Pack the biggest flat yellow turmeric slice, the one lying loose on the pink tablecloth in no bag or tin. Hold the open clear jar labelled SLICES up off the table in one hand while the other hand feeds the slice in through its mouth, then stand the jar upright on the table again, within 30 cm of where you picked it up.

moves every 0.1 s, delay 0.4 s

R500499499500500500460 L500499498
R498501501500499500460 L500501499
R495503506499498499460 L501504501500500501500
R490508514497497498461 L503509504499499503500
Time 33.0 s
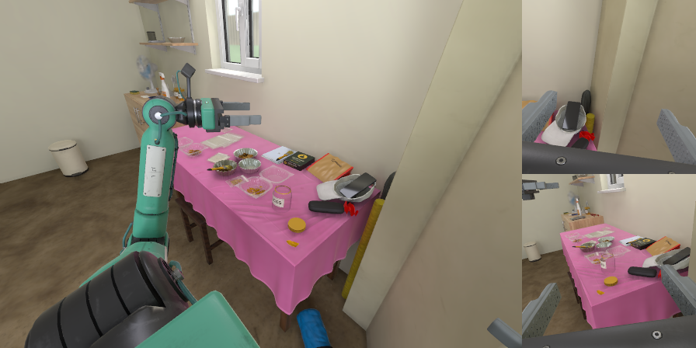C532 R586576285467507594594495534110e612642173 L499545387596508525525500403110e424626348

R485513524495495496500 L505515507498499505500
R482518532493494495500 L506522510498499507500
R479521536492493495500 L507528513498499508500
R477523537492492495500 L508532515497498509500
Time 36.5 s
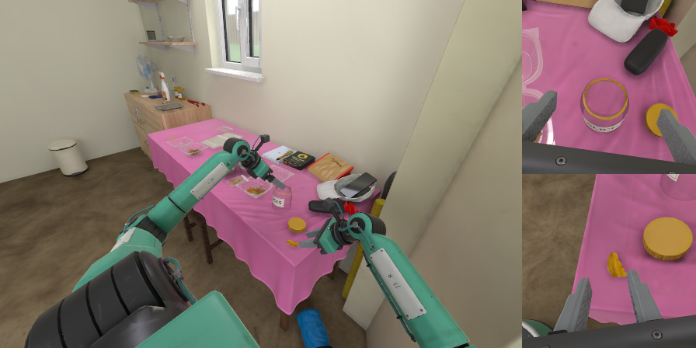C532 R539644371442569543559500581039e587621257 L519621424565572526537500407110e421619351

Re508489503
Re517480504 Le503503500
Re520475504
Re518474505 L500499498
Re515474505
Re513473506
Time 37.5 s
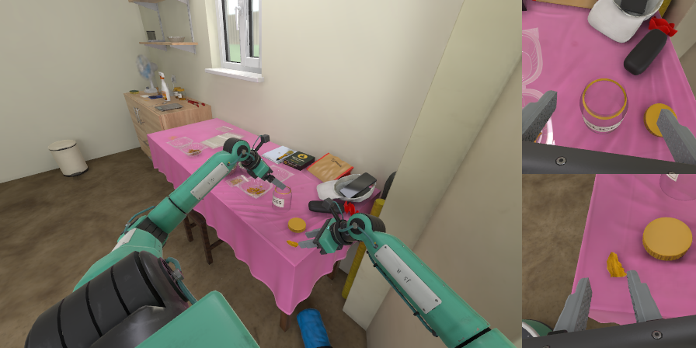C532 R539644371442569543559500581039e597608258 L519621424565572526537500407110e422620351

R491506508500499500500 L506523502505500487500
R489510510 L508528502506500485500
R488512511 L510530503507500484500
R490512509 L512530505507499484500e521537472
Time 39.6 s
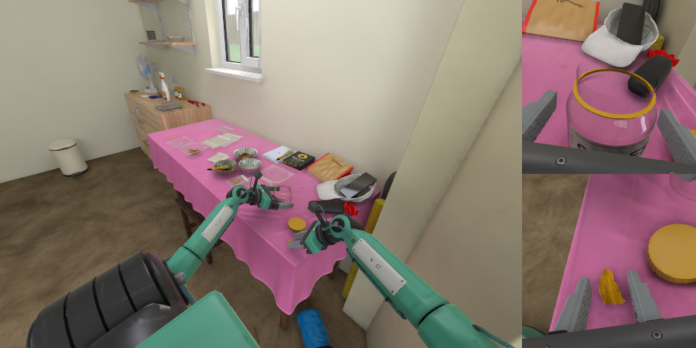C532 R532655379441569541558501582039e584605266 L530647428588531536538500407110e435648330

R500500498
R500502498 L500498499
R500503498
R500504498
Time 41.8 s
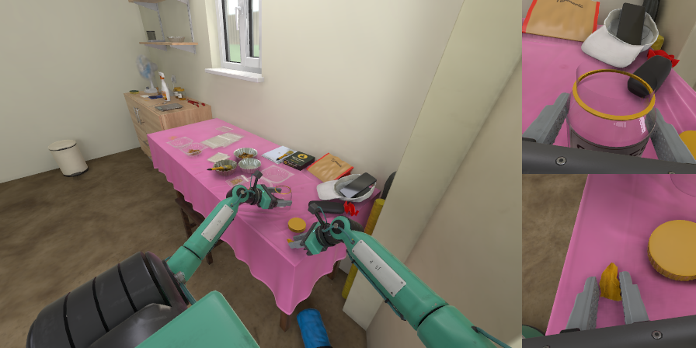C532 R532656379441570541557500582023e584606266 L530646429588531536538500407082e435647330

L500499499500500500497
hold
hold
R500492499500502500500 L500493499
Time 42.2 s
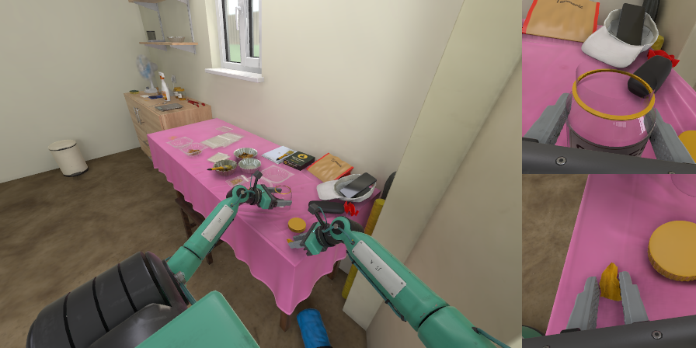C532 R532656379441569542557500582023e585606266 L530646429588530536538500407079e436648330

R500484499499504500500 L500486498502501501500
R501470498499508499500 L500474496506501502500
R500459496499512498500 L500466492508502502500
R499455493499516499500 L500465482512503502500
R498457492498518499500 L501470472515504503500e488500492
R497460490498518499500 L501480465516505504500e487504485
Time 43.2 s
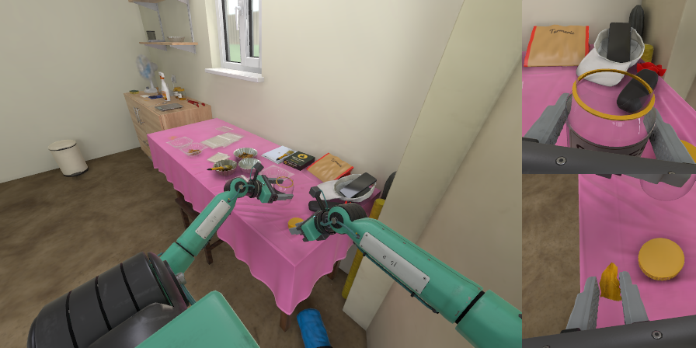C532 R532638377453571552574500567023e597591265 L530632423588528537534515407079e429645330

R497470495498518499500 L502495461516505504500
R497476501498516499500 L501495466513504503500
R497482505498513499500 L501495472511503502500
R498489506499509499500 L501497481507503502500
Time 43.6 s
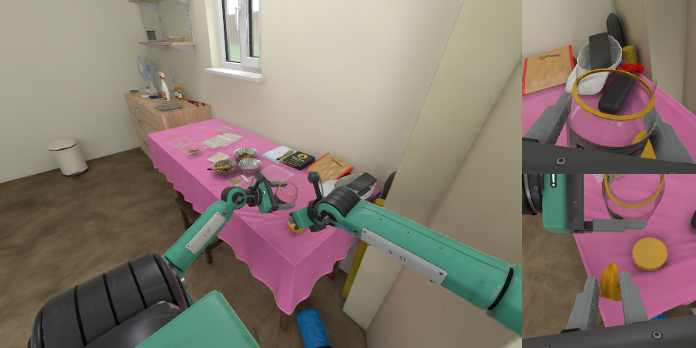C532 R530620373472574561591500541023e601575265 L530627405590524537524543413079e422647321

R499494506500506500500 L501498488504502501500
L501498494
L500499498501500500500
L500499499
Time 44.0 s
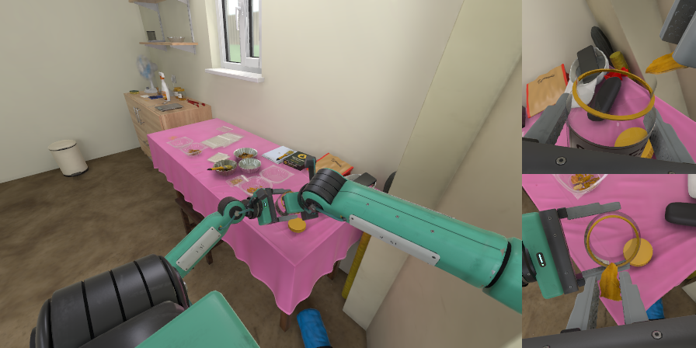C532 R529610373488577563598500518023e596565269 L531625391591521537517561423079e417648313

hold
hold
hold
R500499500
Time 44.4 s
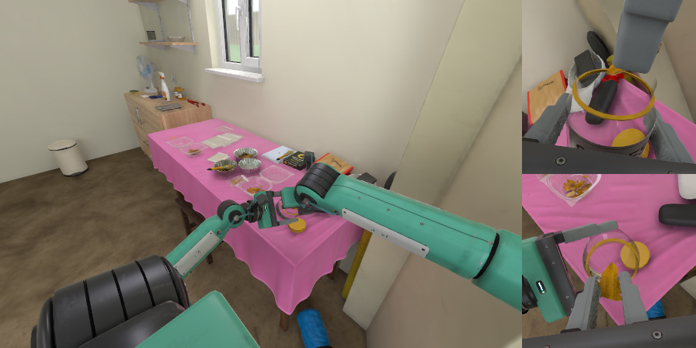C532 R528609375492577564599500513023e594564270 L531625388591520536516564425079e416648311

R501500502
R501501503
R501501504
R501501504
R501501504
R501501503
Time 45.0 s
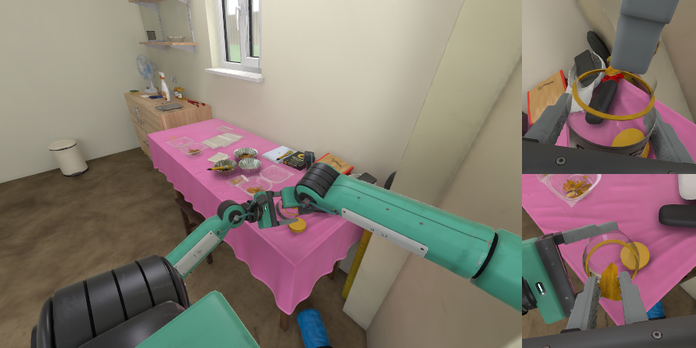C532 R529609376492577564599500513023e593565270 L531625388591520536516564425079e416648311

R501501503
R500502503
R499503502
R499503502
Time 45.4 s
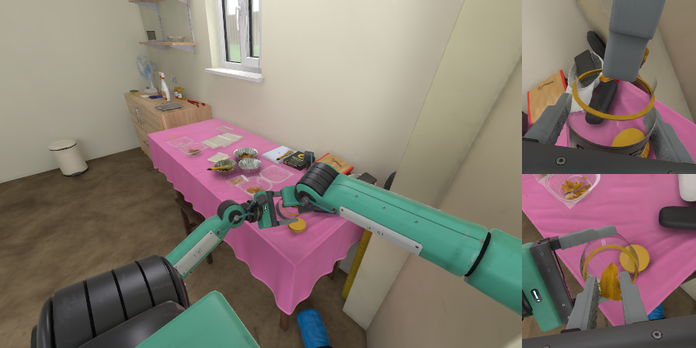C532 R529610378492577564599500513023e592566271 L531625388591520536516564425079e416648311

R500503502
R500503502
R499503502
R499502501
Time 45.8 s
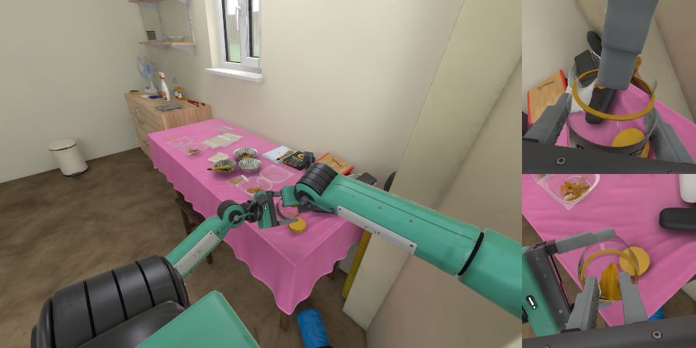C532 R529612380491577564599500513023e591567272 L531625388591520536516564425079e416648311

R500501500
hold
hold
hold
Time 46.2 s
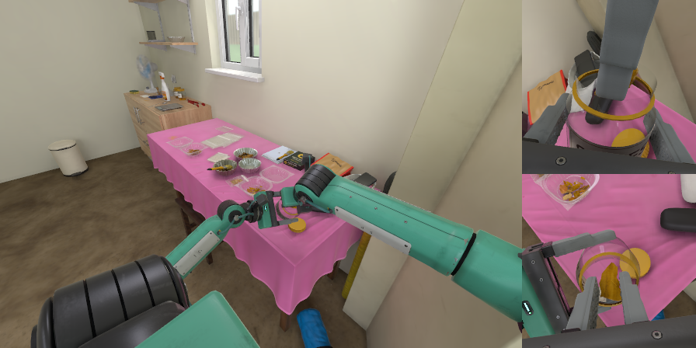C532 R529614381492577564599500513023e589568272 L531625388591520536516564425079e416648311

R500498499500500500506
hold
hold
hold
R500498497
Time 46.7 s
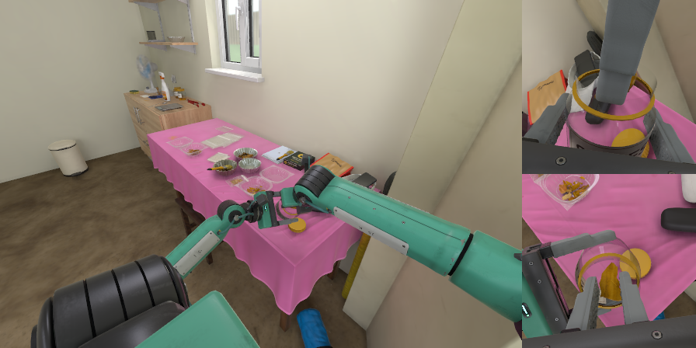C532 R529614382492577564599500513023e589568272 L531625388591520536516564425079e416648311

R500495495
R501490491 L500499501499500500500
R502483487 L500500505497499499500
R502478483 L499500513494498498500
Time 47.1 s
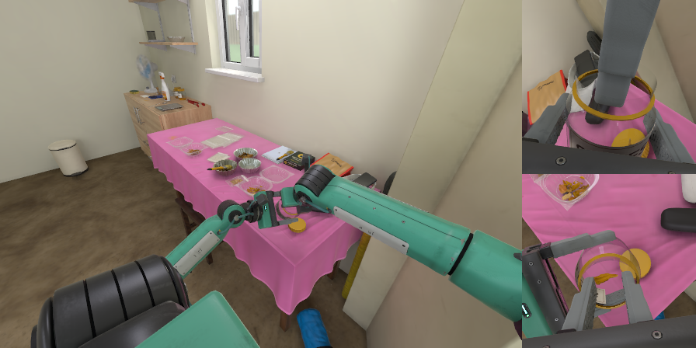C532 R529614382492577564599500513028e589568272 L531625388591520536515564425079e416648311

R502473480 L499501522490497498500
R503471481 L498502530487496497497
R502472484 L498503536485496496500
R501477487 L498503538484495496500
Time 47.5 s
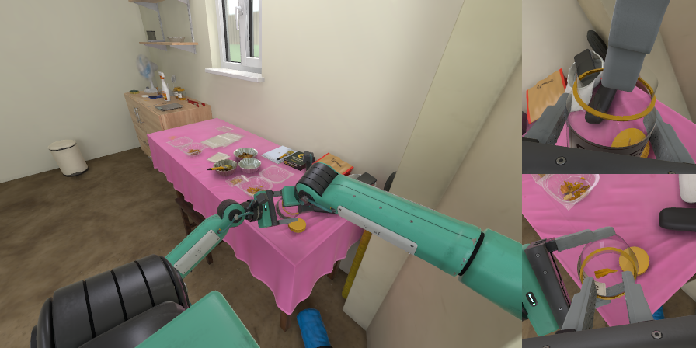C532 R529610379492577564599500513029e592566271 L531625389591521536516562424079e417648312

R501484491 L498503538483495496500
R501491494 L498504538483495496500e519496522
R500495497 L498504538483495496500
L498509535484495496500
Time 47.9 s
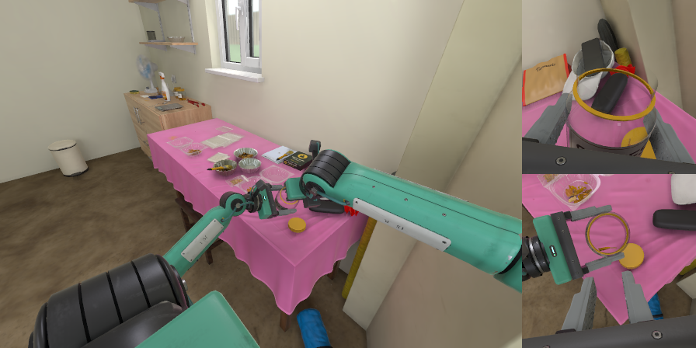C532 R530599371492577564599500513029e597559268 L530627402590523537523546414078e421647319

L498518529485495496500
L499526520487496497500
L499530509492497498500
L499528501496498499500
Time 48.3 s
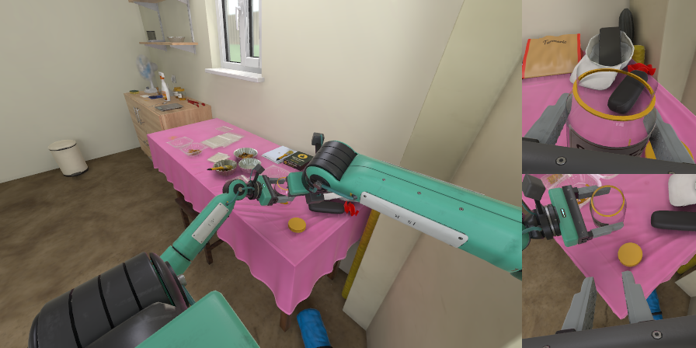C532 R530594369492577564599500513029e599557266 L530629419589528536531521407078e429645329

L500519498498499500500
L500509498e506504497
L500504498
hold
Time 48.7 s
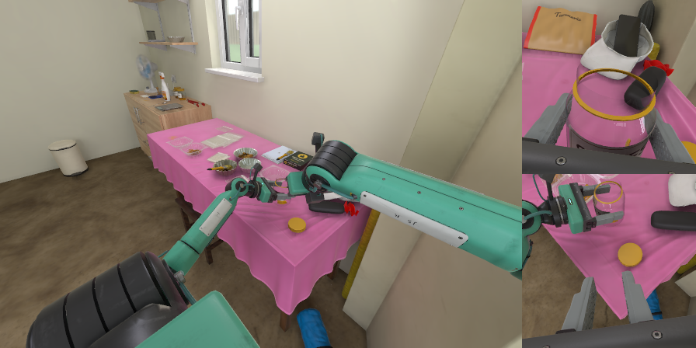C532 R530594369492577564599500513029e598556266 L529638429588530536537503407078e434645332

hold
hold
L500499499500500500531
hold
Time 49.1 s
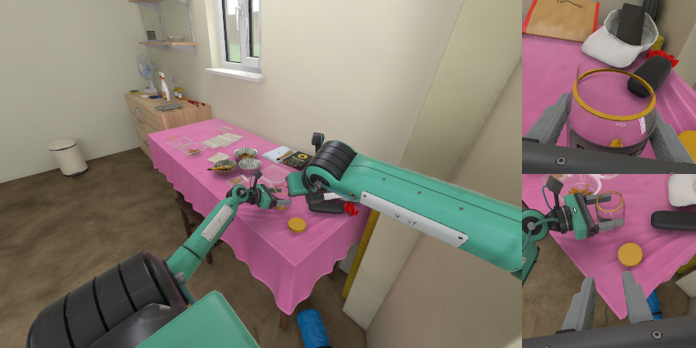C532 R530594369492577564599500513029e598557266 L529646428588531536538500407078e435648330

hold
hold
L498497498
L496493497500500502500
L492487496498500505500
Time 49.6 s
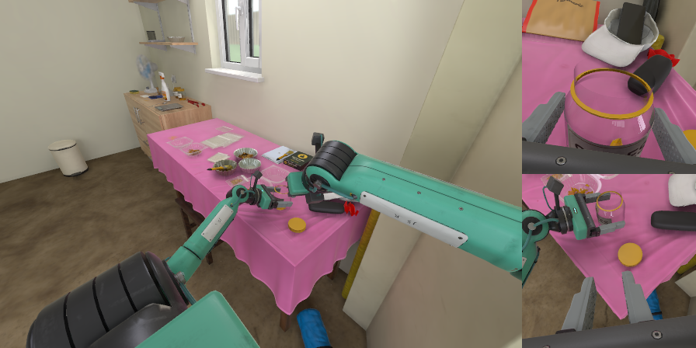C532 R530594369492577564599500513029e599557266 L529647429588531536538500407093e435648330

L488478494496500508500
L484470492495500511500
L482464491495500514500
L482460491494500516500e480464527
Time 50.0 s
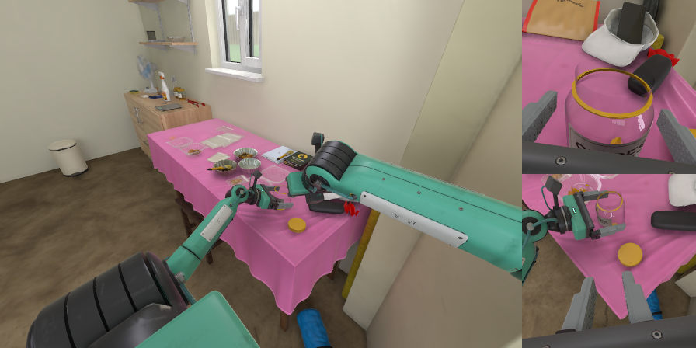C532 R530594369492577564599500513029e598557266 L529646428588532536538500407109e434647330

L484459492493500516500
L486462493494500514500
L488467494495500512500
L491474495496500509500
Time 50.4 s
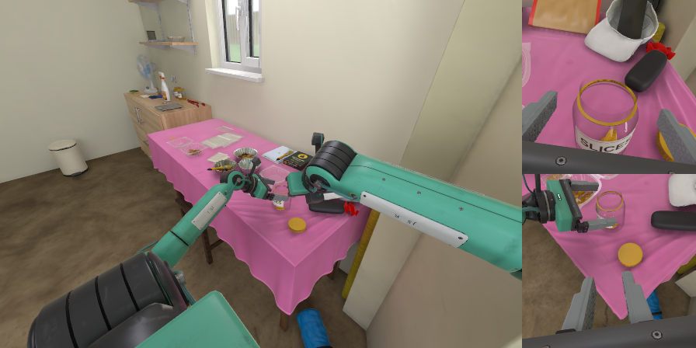C532 R530594369492577564599500513029e599557266 L522634426581548533538500407109e424637337

L494483496498500506500
L497490497499501503500
L499495498
L499498499500500501500
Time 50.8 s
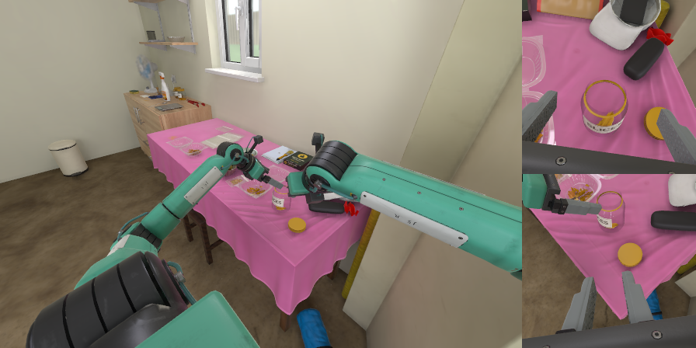C532 R531594369492577564599500513029e599557266 L516619423569567528538500408109e418620348

hold
L500499499500500500500
hold
hold
